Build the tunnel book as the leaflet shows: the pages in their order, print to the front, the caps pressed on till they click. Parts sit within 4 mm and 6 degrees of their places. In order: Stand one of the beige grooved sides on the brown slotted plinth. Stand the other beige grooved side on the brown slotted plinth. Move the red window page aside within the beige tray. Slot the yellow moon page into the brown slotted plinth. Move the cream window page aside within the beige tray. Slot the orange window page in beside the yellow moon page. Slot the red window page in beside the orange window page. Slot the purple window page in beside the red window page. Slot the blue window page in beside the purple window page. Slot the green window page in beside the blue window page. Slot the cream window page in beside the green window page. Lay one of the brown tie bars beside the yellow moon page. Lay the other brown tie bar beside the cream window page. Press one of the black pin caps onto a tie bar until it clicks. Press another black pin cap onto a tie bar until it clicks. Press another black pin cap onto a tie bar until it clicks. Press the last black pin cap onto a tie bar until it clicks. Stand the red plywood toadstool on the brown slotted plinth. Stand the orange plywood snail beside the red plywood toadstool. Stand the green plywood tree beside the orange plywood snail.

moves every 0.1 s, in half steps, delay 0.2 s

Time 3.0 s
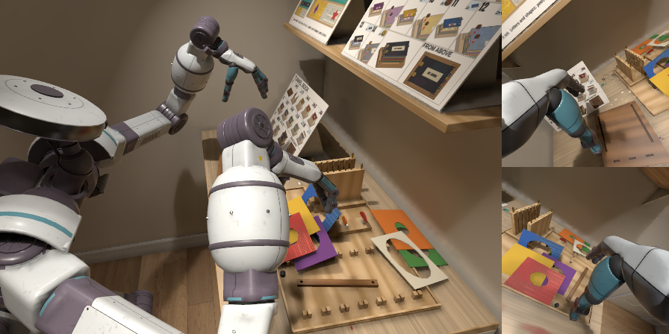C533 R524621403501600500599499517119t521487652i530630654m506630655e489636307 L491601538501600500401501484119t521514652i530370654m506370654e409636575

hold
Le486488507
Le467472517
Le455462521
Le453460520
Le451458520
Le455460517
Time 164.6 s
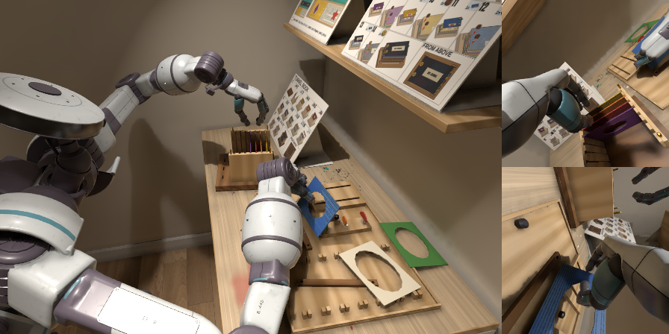C533 R543657469570570515480499598015t525533634i526581636m509555579e493652330 L501620530511599508401512493026t522465653i530418654m506418654e377606584

R481452548491478473500 L570432459455464493500
R476450555490474470500 L567432460455462493500
R475450557490474470500 L566436459456464491500
R478452556491474468500 L565440461458464492500
R478452556491474468500 L556446466464468494500
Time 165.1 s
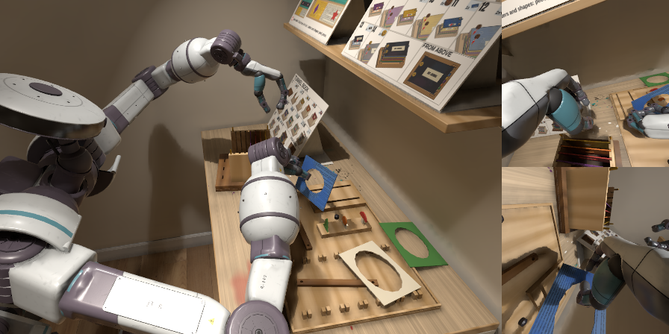C533 R538643482580554525463513592015t525533634i526581636m509555579e498643339 L520601517520594471410506456029t522467653i530417654m506417655e397599580

R479454554490474470500e514452531 L543460474474476494500e536482486
R478454556490472470500 L526474482483486495500
R476454555491472468500
R476460555490474470500
R481466555490474470500 L499500502
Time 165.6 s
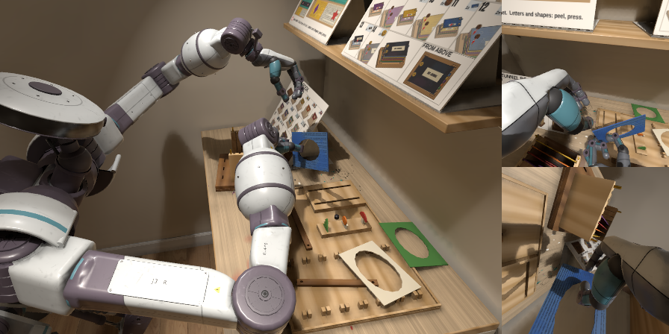C533 R532629498585532542448534578015t525533634i526581636m509555579e502631349 L530591510530584455420496440029t522467653i530417654m506417655e406596576

R482470551492474471500
R485478544494478476500
R490484530496486483500
R495494513497492492500
R499500502
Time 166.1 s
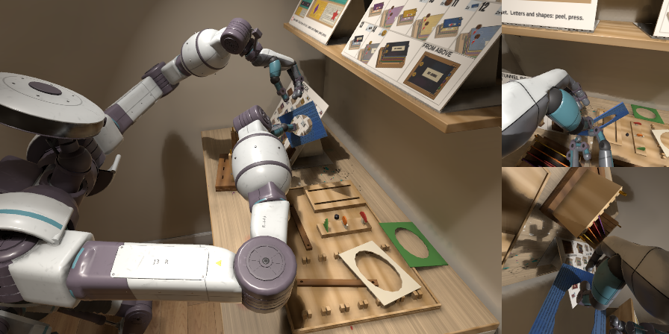C533 R527621511581516557444552564015t525533634i526581636m509555579e503622357 L530591510530584456420497440029t522467653i530417654m506417655e406596576

R501500498
hold
hold
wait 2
L494508493502490490500
L490516487505482481500
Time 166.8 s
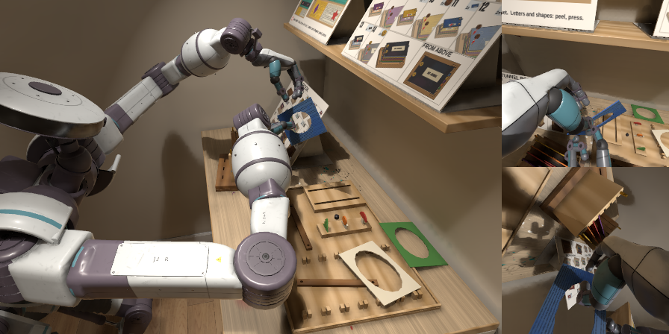C533 R527621511580516558444553563015t525533634i526581636m509555579e503622357 L530591510530584456420497440029t522467653i530417654m506417655e405596576

L490522481506480479500
L495528479505482481500
L505532481503488488500
L514530486
L511518494
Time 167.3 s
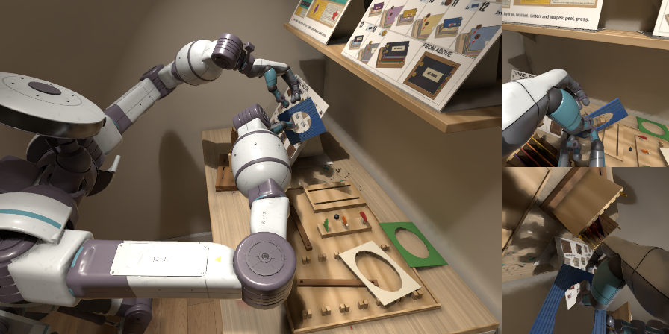C533 R527621511580516558444553563015t525533634i526581636m509555579e503622357 L529596507549580465431511429029t522467653i530417654m506417655e403599578

L505506498
R497500501501500498500
Lt500497500i500503500m500504500
R500500500 Lt500495500i500504500m500505500
Li500504500m500505500
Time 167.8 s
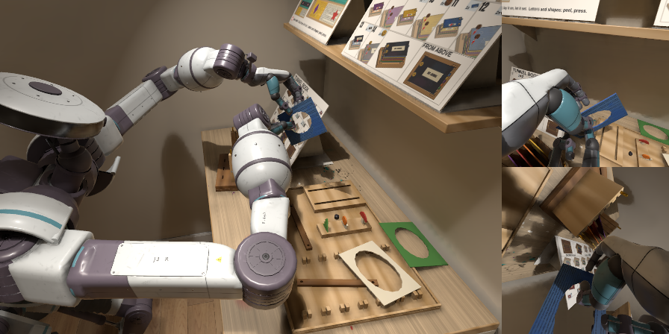C533 R527621511580515558444553563015t525533634i526581636m509555579e503622357 L531599505550579465431512428029t522467653i530417654m506417655e404600577

Lt500496500i500504500m500505500
Lt500497500i500504500m500505500
Lt500497500i500505500m500505500
Lt500497500i500505500m500505500
Lt499497500i500505500m500505500
